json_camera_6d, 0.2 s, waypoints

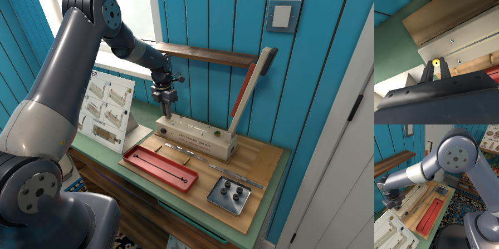R -87 -46 916, 6 81 59, 73 37 -58, 18. Base. Camera 600, -6 -81 -59
{"arm": {"position": [-0.087, -0.046, 0.916], "rotation": [0.681, -0.465, 0.566, 0.730, 0.367, -0.577], "gripper": 0.018}, "base": [0.000, 0.000, 0.000]}

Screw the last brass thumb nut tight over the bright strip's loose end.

{"arm": {"position": [-0.087, -0.047, 0.916], "rotation": [0.621, -0.492, 0.610, 0.781, 0.329, -0.531], "gripper": 0.024}, "base": [0.000, 0.000, 0.000]}
